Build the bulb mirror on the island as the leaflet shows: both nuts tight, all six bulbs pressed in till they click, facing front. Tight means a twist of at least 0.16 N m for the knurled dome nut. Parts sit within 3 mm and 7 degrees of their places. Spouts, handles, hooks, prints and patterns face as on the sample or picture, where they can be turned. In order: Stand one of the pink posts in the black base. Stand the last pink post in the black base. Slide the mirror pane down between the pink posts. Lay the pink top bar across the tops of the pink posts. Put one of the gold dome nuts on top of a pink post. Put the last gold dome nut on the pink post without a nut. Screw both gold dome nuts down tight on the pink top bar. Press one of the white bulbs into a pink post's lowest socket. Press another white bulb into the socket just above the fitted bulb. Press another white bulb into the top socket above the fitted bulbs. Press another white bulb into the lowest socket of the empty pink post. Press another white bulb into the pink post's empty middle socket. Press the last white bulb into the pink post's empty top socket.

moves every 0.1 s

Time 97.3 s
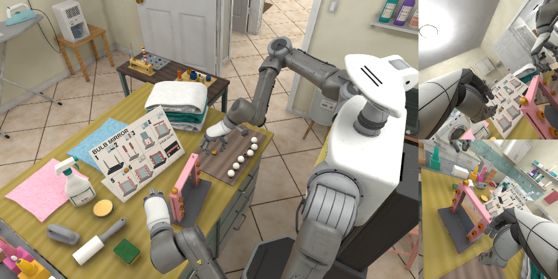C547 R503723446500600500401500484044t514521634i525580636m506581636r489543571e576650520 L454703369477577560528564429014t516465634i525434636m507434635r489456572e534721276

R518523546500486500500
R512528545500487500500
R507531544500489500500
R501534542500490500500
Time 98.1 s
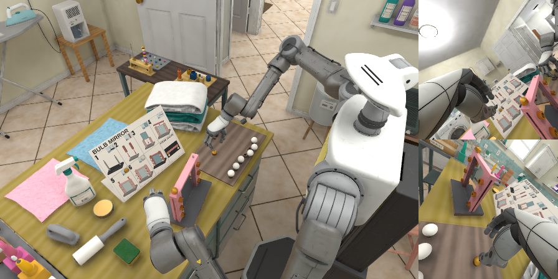C547 R504752482500600500411500454044t514521634i525580636m506581636r489543571e592651527 L453703369477577560528564429014t516465634i525434636m507434635r489456572e534721276

R496535528500494500500
R499530517
R500521508
R501512502
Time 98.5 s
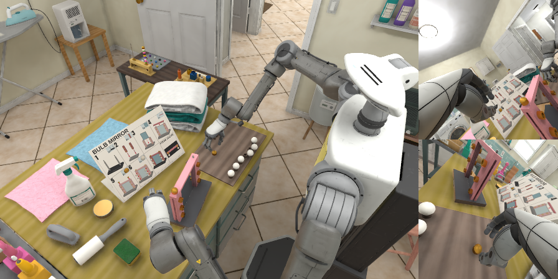C547 R503763488500600499413500450044t514521634i525580636m506581636r489543571e587656525 L453703370477577560528564429014t516465634i525434636m507434635r489456572e534721276

R501503500501499501500
hold
R502499499500500500500
R501500500
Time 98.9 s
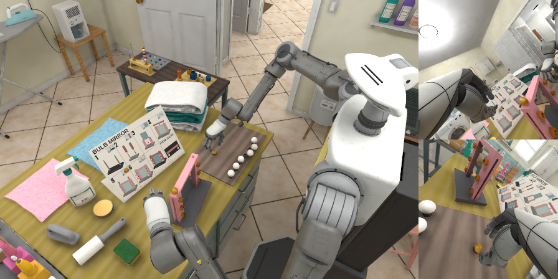C547 R503764488500600500414500450044t514521634i525580636m506581636r489543571e587657525 L454703369477577560528564429014t516465634i525434636m507434635r489456572e534721276

hold
Rt500501500i500499500m500499500
R502504500t501505500i500496500m500495500
R502511500i500495500m500495500
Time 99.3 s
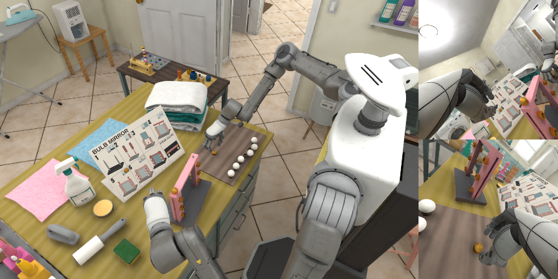C547 R503765488500600500413500450038t514523634i525578636m506577636r489543571e587657525 L453703369477577560528564429014t516465634i525434636m507434635r489456572e534721276

R502517500t501505500i500495500m500495500
R501519500t501504500i500495500m500495500
R501518500t501504500i500495500m500495500
R501515500t501504500i500495500m500495500
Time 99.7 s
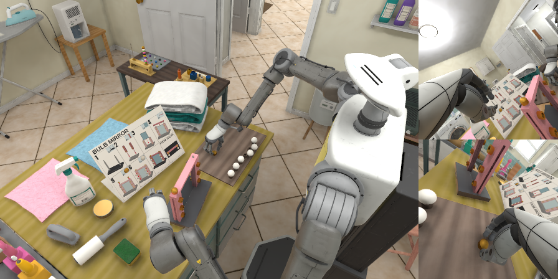C547 R503773488500600500413500450026t515528634i525571636m506571636r489543571e586664524 L453703369477577560528564429014t516465634i525434636m507434635r489456572e534721276

R501510499t501504500i500495500m500495500
Rt501504500i500495500m500494500
Rt501504500i500494500m500494500
Rt500501500i500499500m500499500
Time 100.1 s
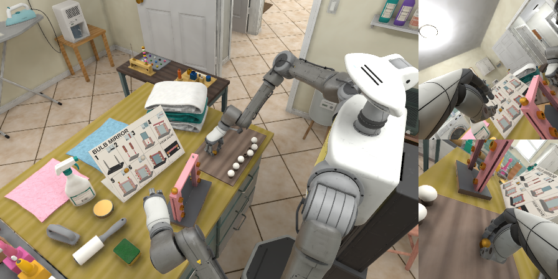C547 R503775488500600500413500450019t515530635i525566636m506566636r489543571e587667523 L453703369477577560528564429014t516465634i525434636m507434635r489456572e534721276

Rt501508498i500497499m500497498r500500499
R501492500t502516496i499495498m500495497r500500497 L502500502498501500500
R501483500t502518494i499492497m500492496 L503501506496503500500
R499471497500497500500t501517495r500500497 L505501511492504499500
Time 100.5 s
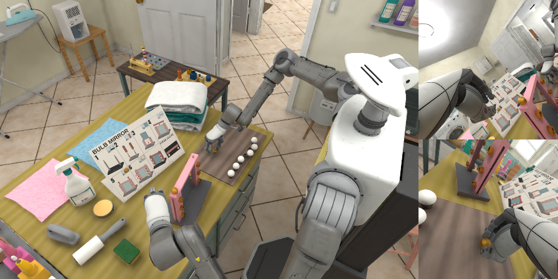C547 R503771488500600500414500450017t516533634i526566636m507566635r489543568e587664524 L454704371479579557526561425014t516465634i525434636m507434635r489456572e532720276

R498462491500492500500t501517495i498490497m500490496r500500497 L506502514489505498500
R494460486500487500500t501517495i498490497r500500497 L507504517487507498500
R492464482500483500500t501517495r500500497 L507505519486508498500
R490469480500481499500t502517495r500501497 L507505520485508497500
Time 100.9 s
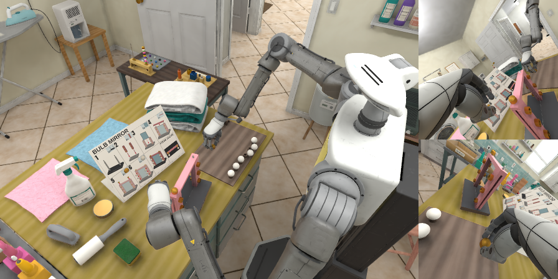C547 R500756482499600500426499433017t516533634i526566636m507566635r489544564e577645521 L457707378487590542520544413014t516465634i525434636m507434635r489456572e521713277

R490472480500480499500t502517495r500501497 L507505520485508497500
R491474480500480499500t502517495r500501497 L508505520485508498500
R492474480500480500500t502518495r500501498e467471468 L509504521485508498500
R492474481500480500500t502518495r500501499e475479473 L509504522485508497500
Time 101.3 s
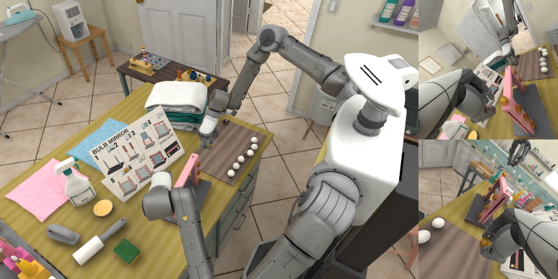C547 R496745474499600500448500415017t516533634i526566635m507566635r489545561e562628508 L459710386494597522510523403014t516465634i525434636m507434635r489456572e507705282

R492475480500480499500t502518495r500502499e479487477 L510505522485508497500
R491475480500480499500t502518494e482492480 L508507520486507498500
R491476480500480499500t502518494e485496483 L507509517488506499500
R491476479499480500500t502518494e487500486 L506510512491505499500
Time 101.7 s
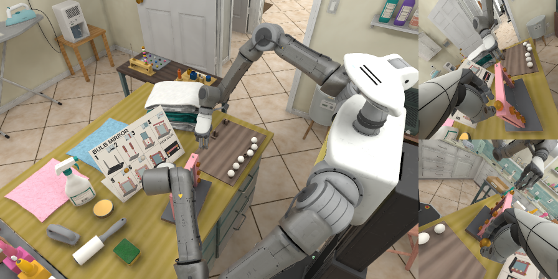C547 R492735465500600500475500403017t516533634i526566635m507566635r489547560e556623500 L462714393499600503501503400014t516465634i525434636m507434635r489456572e495699293

R491476479499481500500t502518495e487503487 L505510508495503499500
R491477479500481500500t502518495e487506488 L504506504
R492478480500480500500t502518495e487509488 L503502501
R492479480500480500500t502518494e486512488 L502500500500500500500
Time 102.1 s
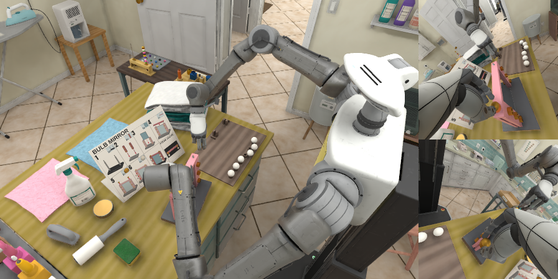C547 R488726456500600500504500400017t516533634i526566635m507566635r489547560e551623495 L463716394500600500499500400014t516465634i525434636m507434635r489456572e494699296

R491480480500481499500t502518494e487515488 L501499500
R491482480499481499500t502518494e484517485
R491484481499481500500t502518495e484518484
R491486480500481500500t502518495e482521481
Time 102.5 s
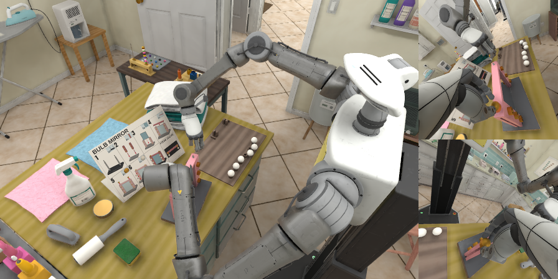C547 R483718448500600500532500405017t516533634i526566635m507566635r489547560e546628490 L463716394500600500499500400014t516465634i525434636m507434635r489456572e494699296

R492488480500481500500t502518495m499491497
R493492481500481500500t502518494 L502499500
R493496482500483500500t502518494
R495503487500488500500t502518495
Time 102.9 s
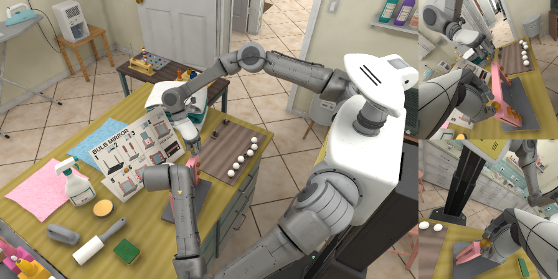C547 R479716440500600500555500416017t516533634i526566636m507566636r489547560e539633480 L463716394500600500499500400014t516465634i525434636m507434635r489456572e494699296

R498509493500493500500t502517495m500491496
R501508498500496500500t502517495
R502503500t502518495
Rt502518495
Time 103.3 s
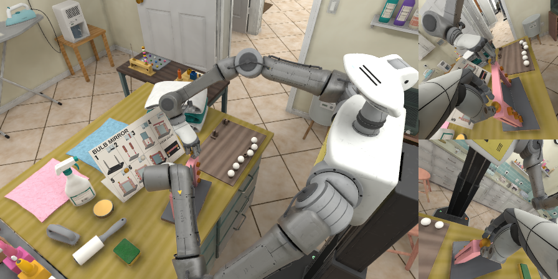C547 R479719439500600500559500419017t516533634i526566636m507566636r489547560e537636476 L463716395500600500499500400014t516465634i525434636m507434635r489456572e494699296

Rt502518495
Rt502518494
hold
R502500500t502516495i499492497m499492496
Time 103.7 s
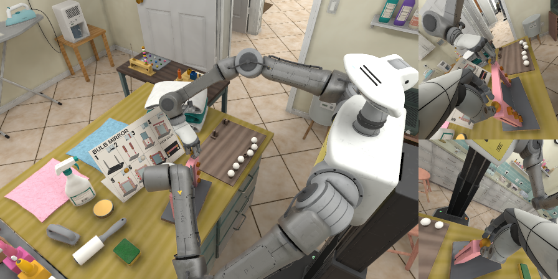C547 R479719439500600500559500419017t516533634i526566636m507566636r489547560e537636476 L463716394500600500499500400014t516465634i525434636m507434635r489456572e494699296

R503503501t502514496i499493498m499493497
R503505501t502513496
R503505501500501501500
R503505500t502512497i499494498m500494498
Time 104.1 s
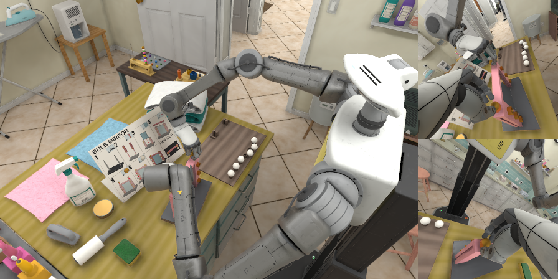C547 R479721439500600500558500419017t516533634i526566636m506566636r489547560e537637476 L463716394500600500499500400014t516465634i525434636m507434635r489456572e494699296

R502504500
R502504501500507500500t502511497 L502500500
R501502501500527500500 L501503500
R501501501500547500500 L501507501
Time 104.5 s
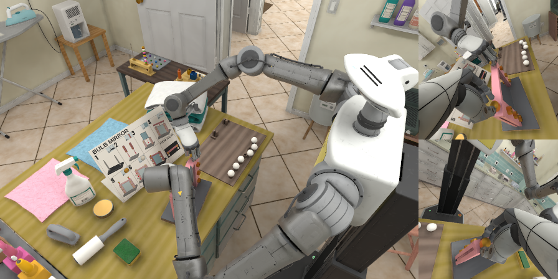C547 R479723438500600501536500407017t516533634i526566635m506566636r489547560e539637481 L463717394500600500499500400014t516465634i525434636m507434635r489456572e494699296

R502500501500556501500e528477540 L502510502
R502500501499558501500 L501509501500507501500
R502500501499558501500 L501505499499528501500e489492511
R501500500499558501500 L501503500499547500500t500501501e479484524
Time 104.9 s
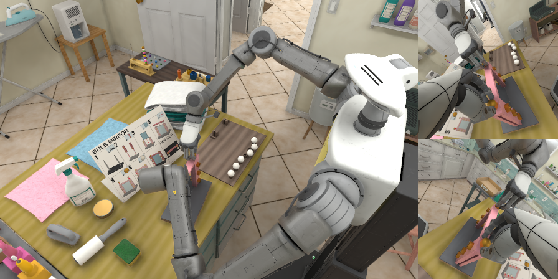C547 R479722439500600500455500411017t516532634i526566635m506566636r489547560e550626495 L463720394499600500473499404016t516466634i525434636m507433635r489456572e493699297

R501500500499558501500 L500502501500556499500t500497499i500503499m500502499r500500499
R501500500499557501500 L500501500500557499500t501492498i500505499m500503499r500500497
R502500500500557500500 L501500500500558500500t501492498e473472542
R501499499500558500500e484473462 L501500500500558500500r500500497e470456539
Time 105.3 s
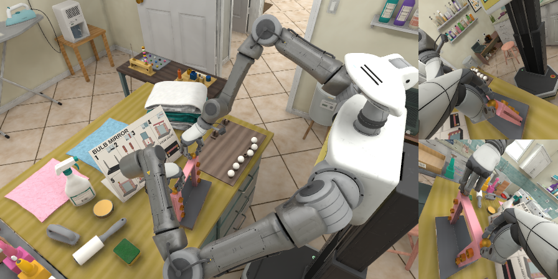C547 R479722439500600499404500473017t515532634i526565635m506565636r489547560e551612490 L463721395499600501411500455015t516466634i526435636m507435635r489456569e483689311

R501499500500558501500e483491469 L501500500499558500500r500500497e471445538
R502500501501558501500i499497499m500496498e482506475 L501498500499550500500e477447535
R503500501502558500500 L501493500499530499500t501493498r500499497e487463522
R503500500502551499500 L501489500e494479510
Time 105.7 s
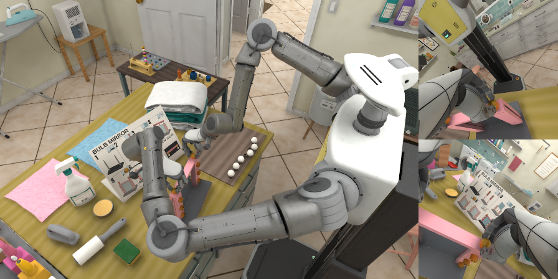C547 R479723439499600499415500553017t515531634i526565635m506565635r489547560e544610477 L463719395500600500401500510009t517462633i526437635m507436634r489456565e473670322

R503500498502529500500e486504475 Li499504499m500503499r500499498
R503499499501510500500 L502496499t499504502i500497501m500498501r500501506
Li500496501r500501506
R502500501i499494499 Lr500501506
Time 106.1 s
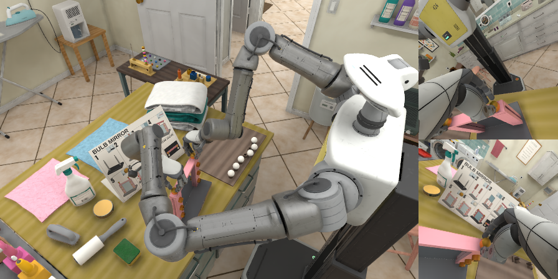C547 R479723439499600499425500566017t516533634i526566635m507566635r489547560e542610471 L463718395500600500401500510013t516464634i525435636m507435635r489456570e473667323

Lr500500502
hold
L501499499
hold
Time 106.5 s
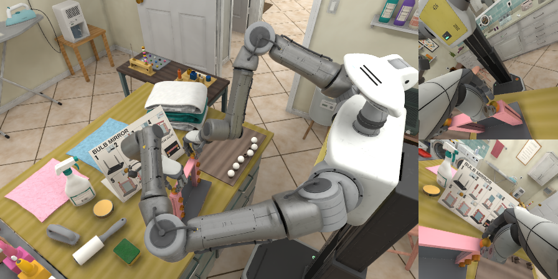C547 R479723439499600500425500566017t516532634i526566636m507566635r489547560e541610471 L463718394500600500401500510014t516464635i525435636m507434635r489457571e473667322

hold
R501499500t502510498
Rt501504499i499498499m500498499
Rt500500499i500501500m500501500
R502498500t500500499
Rt500499500i500501500m500501500
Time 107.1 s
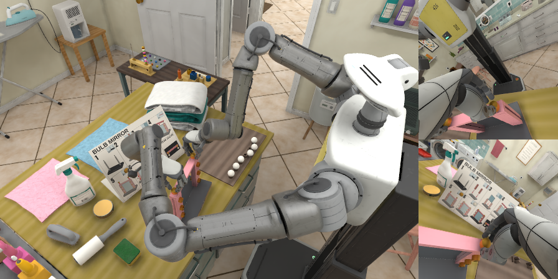C547 R479722439500600500425500566020t515531634i526567636m506567636r489547560e541610471 L463718394500600500401500510014t516464635i525435636m507434635r489457571e473667322

R501496500i500501500m500501500
R502490500t500498500i500502500m500502500
R502485500t499496500i500506500m500506500r500499502 L502499500
R502488499i500506499r500498505
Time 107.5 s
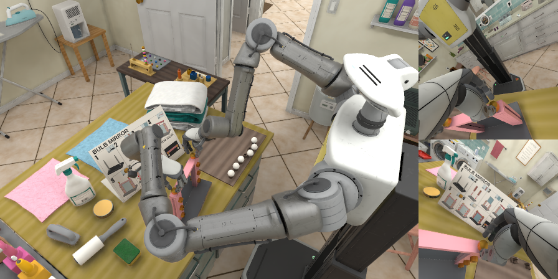C547 R479718438499600500425500566028t515528634i526571636m507572636r489546561e543608471 L463718394500600500401500510014t516464635i525435636m507434635r489457571e473667322

Ri500504500r500499506
Rt500501500r500499506
Rr500499505
R502499501r500498504
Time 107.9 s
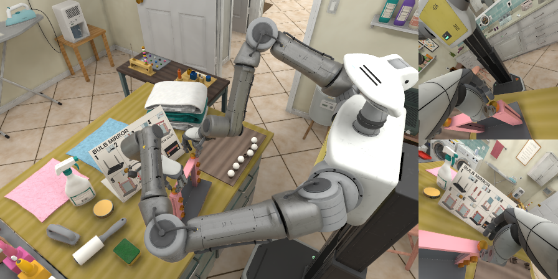C547 R479718438500600500425500566030t515528634i526574636m507574636r489544569e543607471 L463718394500600500401500510014t516464635i525435636m507434635r489457571e473667322

Rr500499503
R502499501500488500500t500502500i499495499m500495499 L502499500500488501500e499491493
R501499500500466500500t501504500i499493499m500494499e512503528 L502499500500465501500e501487473
R502499500500449500500i500494500m500494500 L502498500500449500500
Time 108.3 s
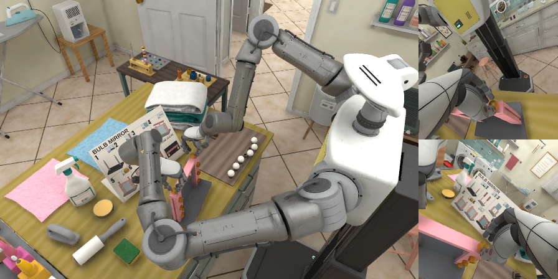C547 R479718438500600500408500540022t515530634i525568635m507569635r489543571e545607476 L463718394499600499402499478014t516464635i525435636m507434635r489457571e473664317

R503499501500443500500t500503500i500496500m500496500e523511546 L502498500501444500500
R503500502499442501500t500503500 L501499500501442500500e516503450
R503500501499442500500t500503500 L501499500501442500500
R503500501499444500500t500499500 L501499499501443501500
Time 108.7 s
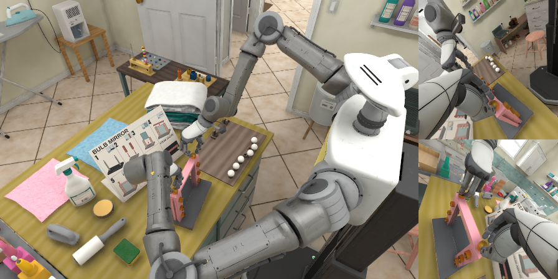C547 R479718438500600501409500459016t516534634i525566635m507566635r489543571e553611492 L463718394500600498450498413014t516464635i525435636m507434635r489457571e480663296

R501499501499446500500t500503499i500497499m500497499r500500499 L501499499501446501500
R502499502499446500500t500501500i500499500m500499500r500500501e491515497 L502499500502447501500e516505472
R502499501499446499500t500502500r500500499 L503499501502447501500e516529481
R502500501499446499500t500504500i500499500m500499500r500500497 L503498501502446501500
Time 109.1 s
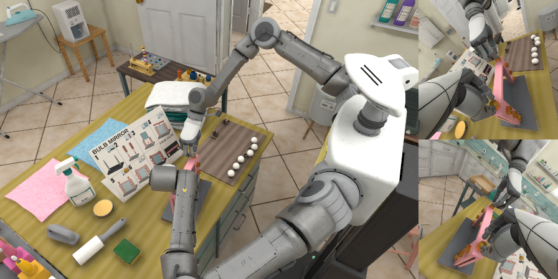C547 R479718438499600501464500407013t516535634i526565635m507565635r489544571e551615491 L463718394501600499525498403014t516464635i525435636m507434635r489457571e486666284

R501499500499444499500t500499500i500501500m500501500r500500499e475538482 L502499501501444501500e507544508
R502500501500443499500t500499500r500500501e473545478 L501499501501442501500
R502501503501443499500t500499501r500500502e471547469 L501499502500442501500
R502501502500449499500 L502500502500449502500
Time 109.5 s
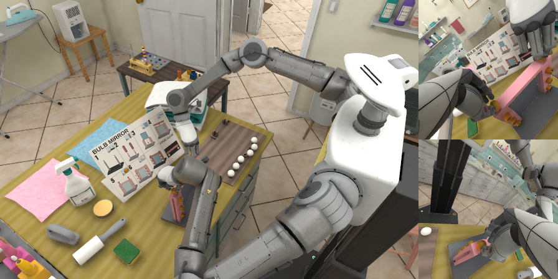C547 R479718439499600500544500410014t516535634i526566635m507565635r489543571e541630482 L463718394501600500588499452014t516464635i525435636m507434635r489457571e487682291

R503506501500470499500 L503505502500469502500
R503509500500496499500 L504509502499495501500
R503505500501526499500 L504506501499525500500
R503502501501547499500 L502504501499547500500
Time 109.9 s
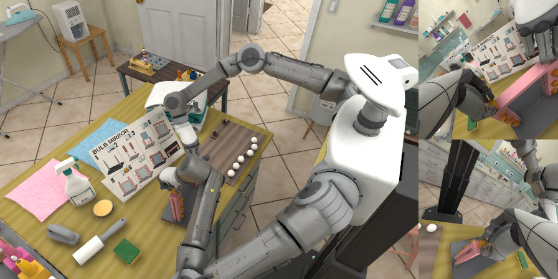C547 R479720439500600500536500407015t516534635i526566635m507566635r489544571e539634480 L463720395501600500584499446015t516465635i525434636m507433635r489457571e487686295

R503502501500556500500 L501502500500556500500
R502501501499557501500t500502499 L501502500501557500500
R502501501499555501500 L501502500501555499500i500501499m501502500
R502501501499553500500 L500502500501553499500t500498499
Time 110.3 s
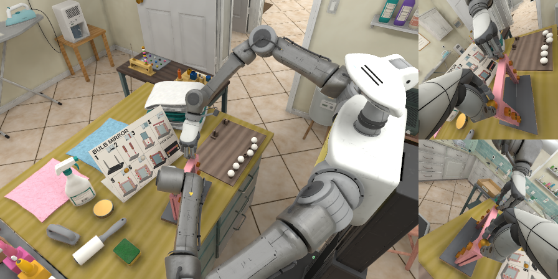C547 R479720439500600501458501409016t516534634i526566635m507566635r489544571e551624495 L463721394500600498519498402016t516466635i526434635m507434635r489457571e487670284

R502500500499553500500t501503499 L500501500501553499500
R502500500499555501500t500504499m500499500 L500501500501554499500
R501500499499556501500t501507498i499498499m500498499r500500497e495471478 L501501500501556499500t501497499
R501500499500557501500 L502500500501557499500
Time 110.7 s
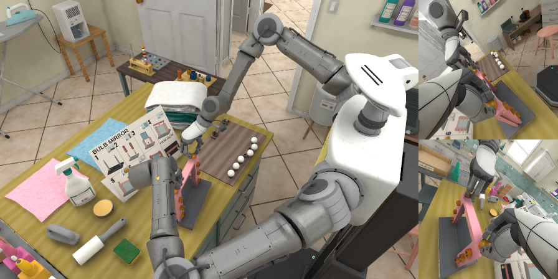C547 R479720439500600498406500467015t516534634i525566635m507566635r489544569e553612491 L463721394499600500443499418016t516466634i526434635m507434635r489457571e481664293

R501500500501558500500t501507499r500500497e484486468 L502500501500558499500t501496500m499502500
R501500500501557500500t501507499i500499500r500500497e482501474 L501501501500558499500e483505557
R503501501501557500500t501508498m500499500r500500497 L502501502500558499500t501495500
R503501501502555500500t501507498r500501497 L502500502499555500500t501495499i500501500e489498553
